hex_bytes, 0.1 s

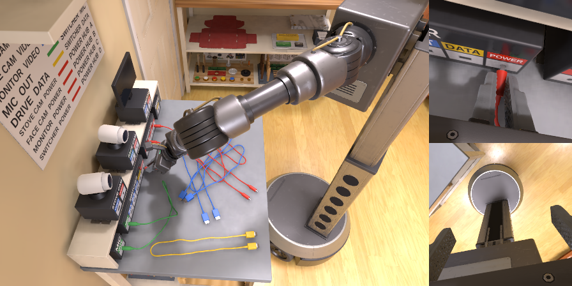R 344 412 1037, 0 100 0, 60 0 80, 110. L -255 889 603, -67 74 4, 7 0 100, 11. Base. Camera 924, -1 78 63, 100 1 0

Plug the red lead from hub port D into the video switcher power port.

80080080080080080000081D80081F800800800FFF800800800
